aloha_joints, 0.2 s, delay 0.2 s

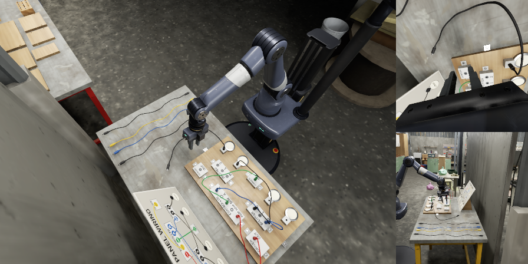R joints 5 37 78 10 55 78, 585 -9 153, 17 13 -98, -98 -3 -18, 31. Torso joints 530. Base. Camera 841 326 1008, -32 -39 -87, -80 60 3
[0.081, 0.648, 1.367, 0.180, 0.967, 1.353, 0.28, 0.530, 0.000, 0.000, 0.000]

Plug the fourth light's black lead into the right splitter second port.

[0.240, 0.821, 1.168, 0.557, 1.026, 1.420, 0.28, 0.530, 0.000, 0.000, 0.000]
